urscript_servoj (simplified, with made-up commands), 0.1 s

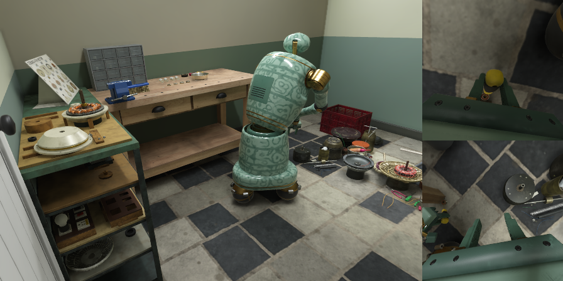R joints 74 -13 -106 54 57 -56 -134, 484 158 321, 16 26 -95, 85 -53 0, 51. L joints 14 8 6 49 34 -43 79, 274 321 119, 0 -7 -100, -100 -2 1, 32. Torso joints 11. Base. Camera -1197 -1228 1237, 48 77 -42, 84 -54 -5
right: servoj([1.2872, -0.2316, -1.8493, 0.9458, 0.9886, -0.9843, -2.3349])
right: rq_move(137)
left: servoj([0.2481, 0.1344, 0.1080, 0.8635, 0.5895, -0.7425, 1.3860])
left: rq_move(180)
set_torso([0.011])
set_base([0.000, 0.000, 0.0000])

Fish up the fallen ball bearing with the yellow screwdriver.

left: servoj([0.2651, 0.0937, 0.1126, 0.8291, 0.4198, -0.6844, 1.4750])
left: rq_move(202)
